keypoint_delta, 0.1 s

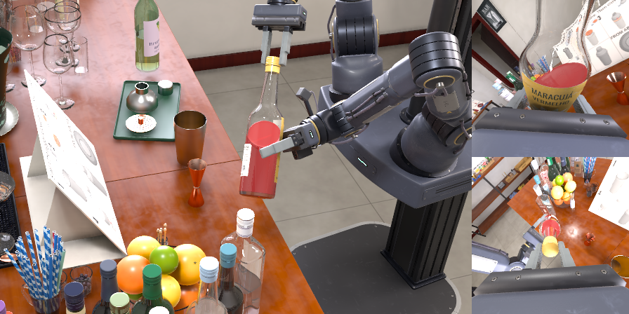R 134 899 1491, -9 72 -69, -89 24 38, 31. L 109 1048 1345, -88 14 -45, -26 65 71, 78. Base. Camera 1294, 3 62 78, 100 -6 0

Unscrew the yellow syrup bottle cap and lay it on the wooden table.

R500500501471507510527492487 L500498501503494491498507506 B500500500
